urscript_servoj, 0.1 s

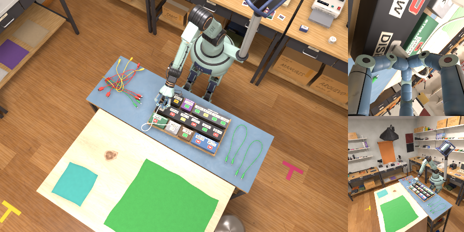R joints 10 19 129 -28 -24 18, 526 -54 82, 72 5 -69, 69 4 73, 1, tips 0 -5 130, 9 5 133, -8 6 133. Torso joints 255. Base. Camera 1095 351 1626, -34 -18 -92, -52 85 2
servoj([0.1779, 0.3232, 2.2445, -0.4901, -0.4244, 0.3089])
rq_move(254)
set_thumb([0.000, -0.005, 0.130])
set_index([0.009, 0.005, 0.133])
set_middle([-0.008, 0.006, 0.133])
set_torso([0.255])
set_base([0.000, 0.000, 0.0000])

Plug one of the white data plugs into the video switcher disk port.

servoj([0.1768, 0.3452, 2.2429, -0.4739, -0.4331, 0.2915])
rq_move(255)
set_thumb([0.000, 0.002, 0.125])
set_index([-0.007, -0.004, 0.120])
set_middle([0.008, -0.005, 0.120])
